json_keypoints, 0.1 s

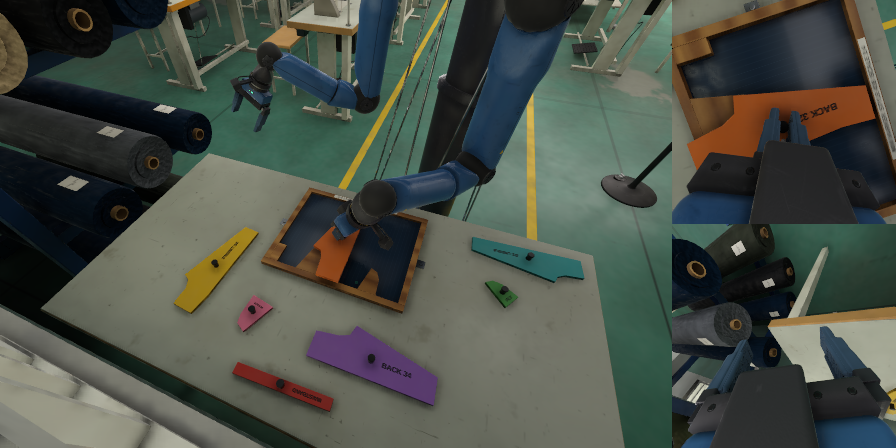R 437 -422 128, 43 -25 -87, -33 85 -41, 94. L 404 118 49, 10 -45 -89, -99 -13 -5, 15. Base. Camera 680 545 684, -34 -55 -76, -85 53 -1
{"right": {"points": [385.0, -391.4, 231.7, 455.5, -470.0, 151.0, 417.7, -373.1, 104.2]}, "left": {"points": [391.3, 172.0, 155.1, 386.7, 115.3, 48.0, 421.1, 119.8, 49.8]}, "base": [0.0, 0.0, 0.000]}

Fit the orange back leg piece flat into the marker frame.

{"right": {"points": [385.0, -391.4, 231.8, 455.4, -469.9, 151.0, 417.6, -373.0, 104.3]}, "left": {"points": [390.8, 170.3, 151.1, 393.6, 114.6, 44.4, 413.4, 117.2, 45.4]}, "base": [0.1, -0.1, 0.000]}
